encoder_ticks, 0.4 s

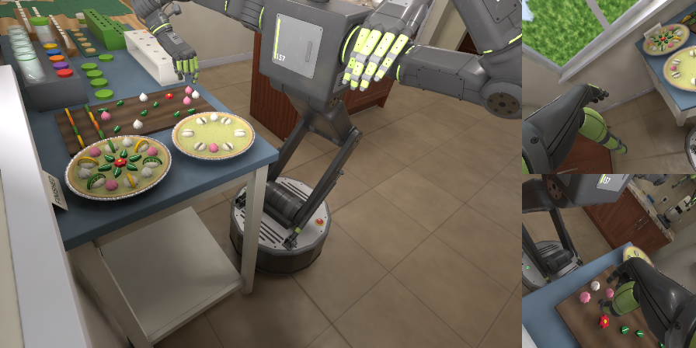R joints 116 77 -113 119 132 -74 -70, 316 -248 936, -1 2 -100, -26 97 3, 23, tips 15 20 125, 15 73 126, 6 44 74, -9 40 66, -21 39 59. L joints 113 77 -51 128 104 -112 53, 296 307 1146, 0 0 -100, -100 0 0, 96, tips 15 12 123, 21 -106 124, 4 -106 125, -13 -107 122, -28 -104 102. Torso joints 340. Base. Camera 809 503 1339, -57 -47 -68, -69 72 8
3370,2926,760,3400,3548,1206,1253,23,15,20,125,15,73,126,6,44,74,-9,40,66,-21,39,59,3333,2922,1466,3503,3226,777,2646,96,15,12,123,21,-106,124,4,-106,125,-13,-107,122,-28,-104,102,340,0,0,2048

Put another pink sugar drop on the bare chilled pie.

3398,2887,699,3363,3586,1109,1058,21,15,23,124,16,71,126,6,44,74,-9,40,66,-22,40,60,3338,2915,1467,3495,3227,770,2646,96,15,12,123,21,-106,124,4,-106,125,-13,-107,122,-28,-104,102,336,0,0,2048
